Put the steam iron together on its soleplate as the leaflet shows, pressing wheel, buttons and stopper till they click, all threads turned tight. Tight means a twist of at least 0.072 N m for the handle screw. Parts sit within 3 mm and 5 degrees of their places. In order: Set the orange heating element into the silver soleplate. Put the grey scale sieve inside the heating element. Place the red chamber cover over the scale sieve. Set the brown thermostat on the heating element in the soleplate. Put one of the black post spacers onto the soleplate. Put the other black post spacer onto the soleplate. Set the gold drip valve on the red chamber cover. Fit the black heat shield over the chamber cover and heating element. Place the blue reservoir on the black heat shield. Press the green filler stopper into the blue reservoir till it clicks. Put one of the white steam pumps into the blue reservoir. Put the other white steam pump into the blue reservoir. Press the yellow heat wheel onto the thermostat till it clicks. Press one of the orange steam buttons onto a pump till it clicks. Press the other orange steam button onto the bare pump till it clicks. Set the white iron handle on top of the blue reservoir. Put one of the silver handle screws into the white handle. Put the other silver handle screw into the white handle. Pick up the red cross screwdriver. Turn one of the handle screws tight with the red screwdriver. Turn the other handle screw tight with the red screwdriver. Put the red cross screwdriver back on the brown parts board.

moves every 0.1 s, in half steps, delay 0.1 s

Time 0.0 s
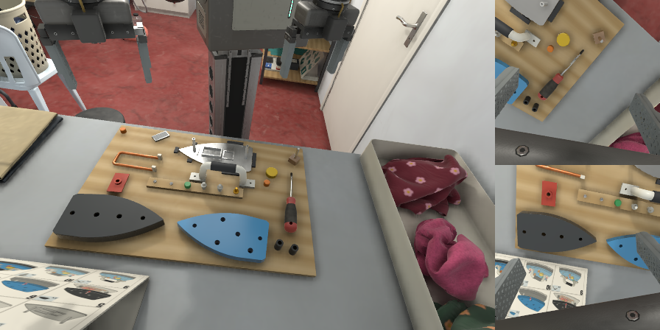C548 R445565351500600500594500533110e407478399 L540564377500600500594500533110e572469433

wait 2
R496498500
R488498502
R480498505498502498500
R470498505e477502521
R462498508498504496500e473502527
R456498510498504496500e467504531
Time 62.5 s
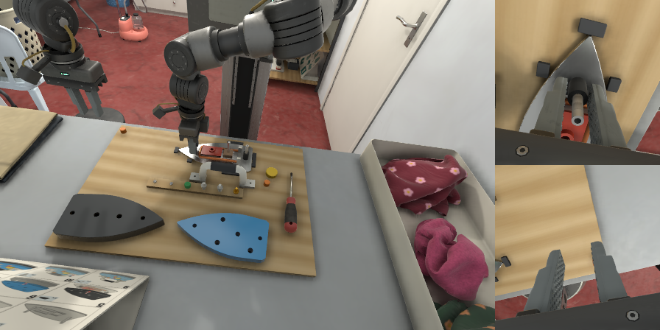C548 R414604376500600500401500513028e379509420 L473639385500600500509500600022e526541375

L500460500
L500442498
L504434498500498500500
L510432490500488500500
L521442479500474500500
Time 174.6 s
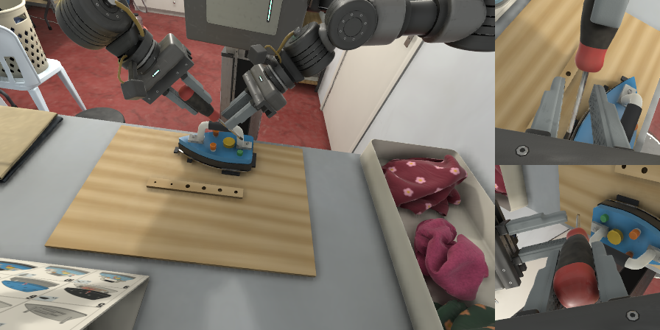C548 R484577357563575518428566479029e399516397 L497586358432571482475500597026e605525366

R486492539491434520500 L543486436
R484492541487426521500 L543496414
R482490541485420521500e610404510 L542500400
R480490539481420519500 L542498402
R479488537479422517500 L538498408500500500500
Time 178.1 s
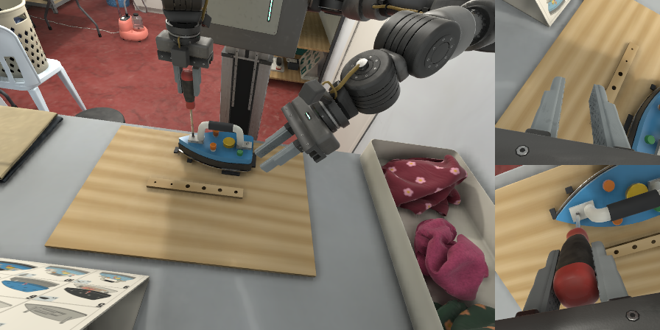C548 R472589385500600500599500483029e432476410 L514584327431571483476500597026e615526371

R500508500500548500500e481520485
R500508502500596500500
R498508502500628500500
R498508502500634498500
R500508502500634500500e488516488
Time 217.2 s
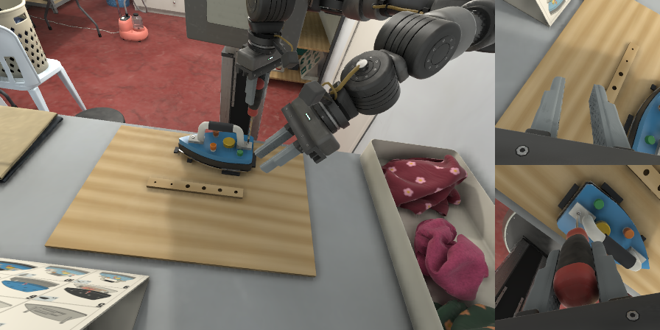C548 R513588382500600500442500419029e462485404 L514584327431571483476500597026e615526371

R498498500500364500500e504494506
R498498500500364500500e502498502
R498500498500364500500e500498502
R498502498500372500500e500500502
R500506500500412500500
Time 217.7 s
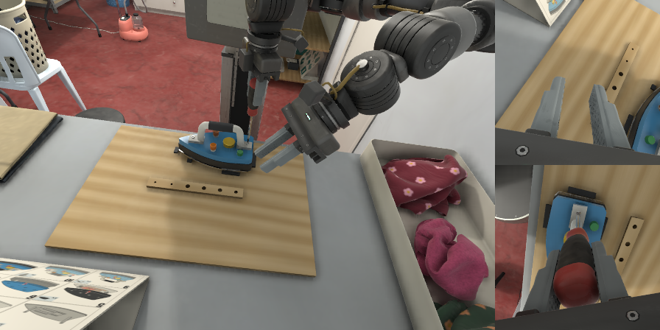C548 R513588382500600500546500411029e463483405 L514584327431571483476500597026e615526371

R500512500500458500500
hold
hold
hold
R498504502500550500500
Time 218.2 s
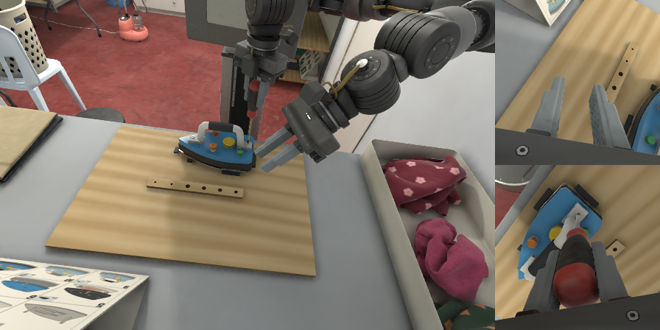C548 R513589382500600500577500436029e463484405 L514584327431571483476500597026e615526371

R500504502500600500500
R500504502502634500500
R500504502502638500500
R500504502502638498500
R500504502500640500500
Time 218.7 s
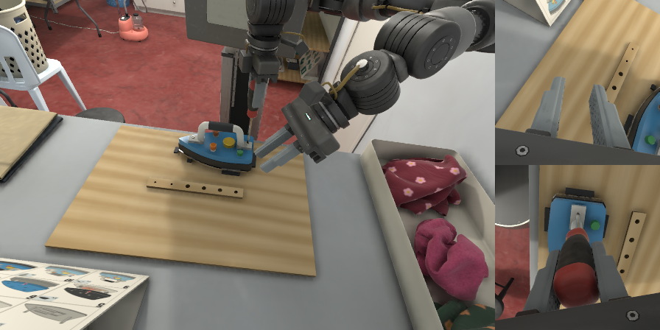C548 R513589382500600500527500404029e460488402 L514584327431571483476500597026e615526371

R500504502502638498500e485528479
R502504502502638500500
R502504502502638500500
R502504500502640500500
R502504500502640498500
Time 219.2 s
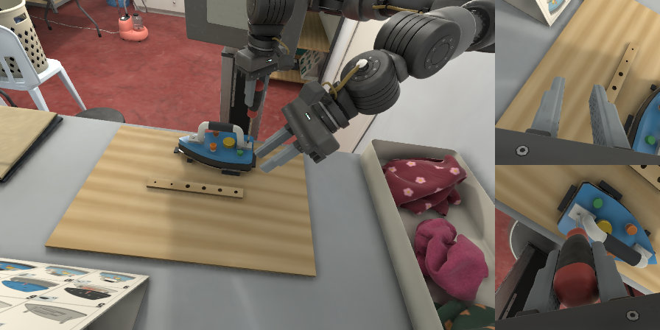C548 R513589382500600500419499442029e458494397 L514584327431571483476500597026e615526371

R500504500502640498500e489532480
R500504500500640498500
R500504500500640498500
R502504498502640500500e498516492
R500504498502638500500e500508496
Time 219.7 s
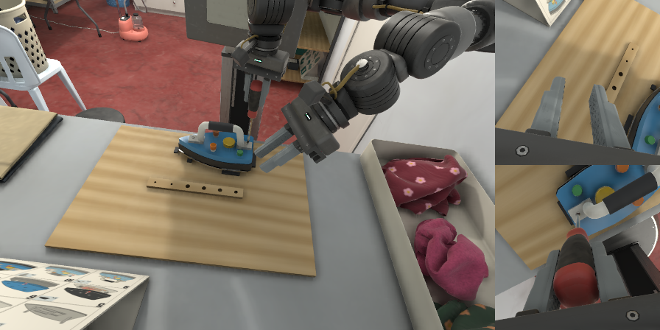C548 R513589382500600499412500547029e455501393 L514584327431571483476500597026e615526371

R500504498502638500500e500502500
R500504500500638500500e498504498
R500504498500640500500e498508496
R498504498500638500500e498502498
R498504498500640500500
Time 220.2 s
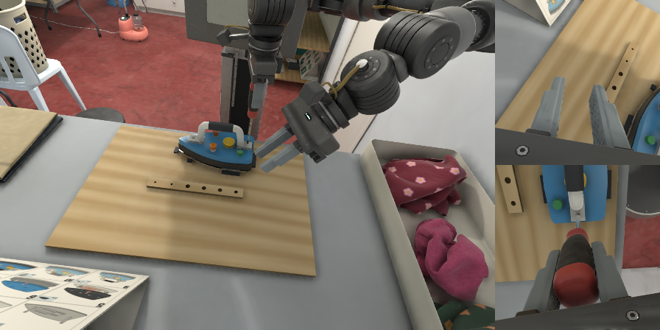C548 R513590382500600500492500600029e456502393 L514584327431571483476500597026e615526371

R498504500500632500500e494514492
R498498500500590500500
R498492500500534500500e494508496
R500490500500462500500e498496502
R500492500500406500500e502484508
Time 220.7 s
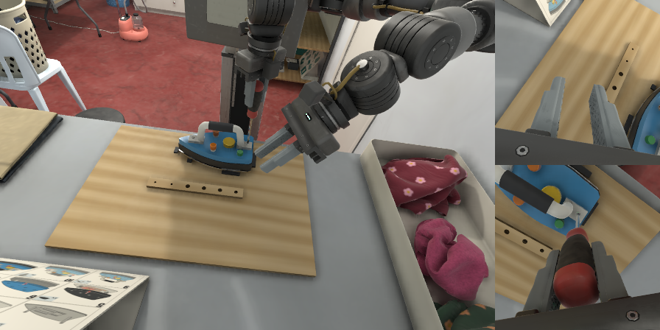C548 R513589382500600500575500566029e455504392 L514584327431571483476500597026e615526371

R502496502500372500500e504474512
R502500502500366500500
R502500502500364500500
R500500502500364498500e507470518
R500498502500362498500
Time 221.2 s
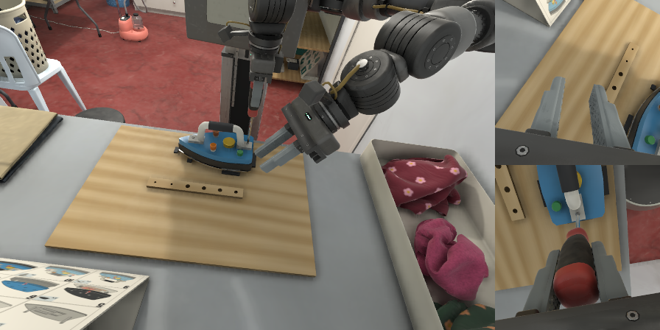C548 R514588382499600500494500600029e456499394 L514584327431571483476500597026e615526371

R500498502498362498500
R500498504498364500500
R500500502498364500500e511470520
R500498502500364500500
R498498502500364500500
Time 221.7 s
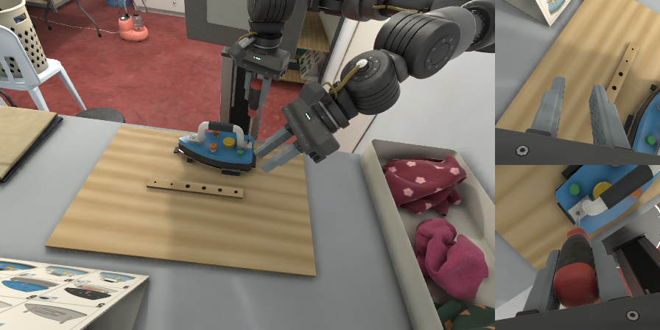C548 R514588382500600500407500538029e458492398 L514584327431571483476500597026e615526371

R498498502500364500500
R496500500500364500500e515472521
R498500500500364500500
R498498500500364500500
R498498500500364498500
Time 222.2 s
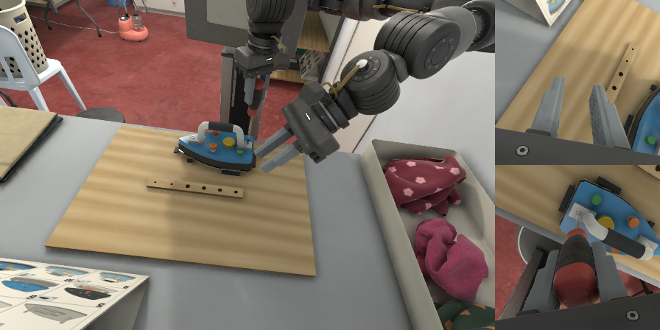C548 R513588382500600500425500434029e461486403 L514584327431571483476500597026e615526371

R498498500500364498500e506488512
R498500500500364500500e502496506
R498500500500364500500e502500502
R498500498500364500500e504498504
R500500498500372500500e498504496
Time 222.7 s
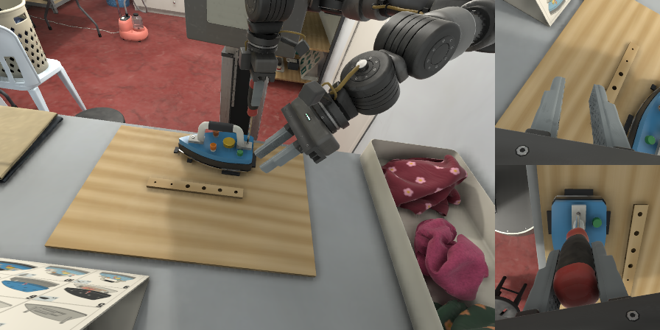C548 R513588382500600500526500403029e463484406 L514584327431571483476500597026e615526371

R500506500500414500500
R500512500500458500500
hold
hold
R500504502
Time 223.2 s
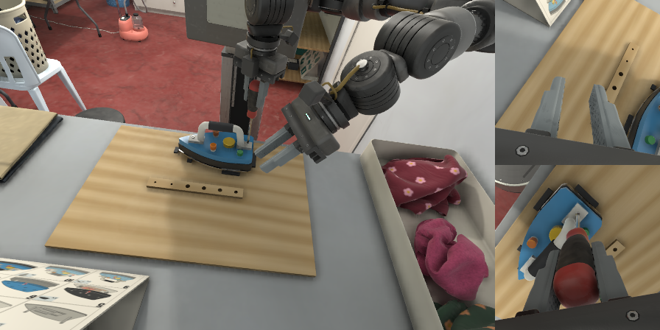C548 R513590382500600500577500436029e463484405 L514584327431571483476500597026e615526371

hold
hold
R498504502502550500500
R498504502502600500500
R500504502502634500500
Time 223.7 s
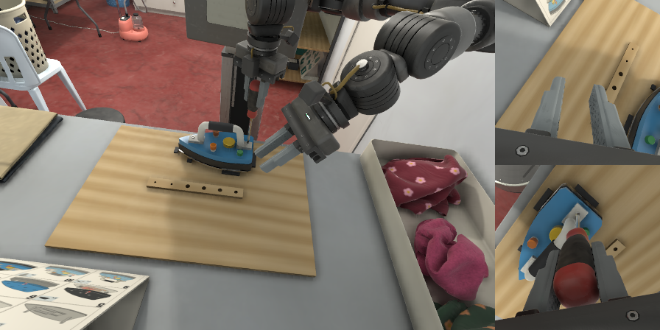C548 R513590382500600500572500430029e463485404 L514584327431571483476500597026e615526371

R500504502502638500500
R500504502500640500500
R500504502500638500500
R500504502502638500500
R500504502502638498500
